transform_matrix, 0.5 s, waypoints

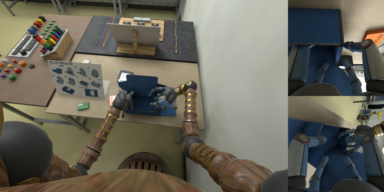R 585 12 115, -22 81 -54, 54 56 62, 84, tips 0 -52 179, 52 0 179, 0 52 179, -50 -1 179. L 596 232 60, 58 6 -81, -64 65 -41, 82, tips 0 45 179, 61 8 182, -8 -57 182, -43 0 179. Base. Camera 99 11 1019, 49 8 -87, 16 -99 0
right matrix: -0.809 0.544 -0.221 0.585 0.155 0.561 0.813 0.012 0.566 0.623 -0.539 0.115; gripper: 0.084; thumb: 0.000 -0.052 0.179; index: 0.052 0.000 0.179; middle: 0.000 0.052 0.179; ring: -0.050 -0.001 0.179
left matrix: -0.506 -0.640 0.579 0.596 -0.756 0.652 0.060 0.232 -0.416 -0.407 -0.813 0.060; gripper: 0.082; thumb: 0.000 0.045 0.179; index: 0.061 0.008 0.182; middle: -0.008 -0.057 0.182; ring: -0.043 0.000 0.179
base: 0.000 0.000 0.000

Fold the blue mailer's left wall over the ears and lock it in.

right matrix: -0.796 0.559 -0.233 0.582 0.155 0.560 0.814 0.013 0.585 0.612 -0.533 0.112; gripper: 0.081; thumb: 0.000 -0.049 0.179; index: 0.050 0.000 0.179; middle: 0.000 0.050 0.179; ring: -0.055 -0.005 0.180
left matrix: -0.559 -0.679 0.476 0.591 -0.756 0.654 0.044 0.233 -0.341 -0.335 -0.878 0.076; gripper: 0.075; thumb: 0.000 0.047 0.179; index: 0.047 0.000 0.179; middle: -0.001 -0.048 0.179; ring: -0.047 0.000 0.179
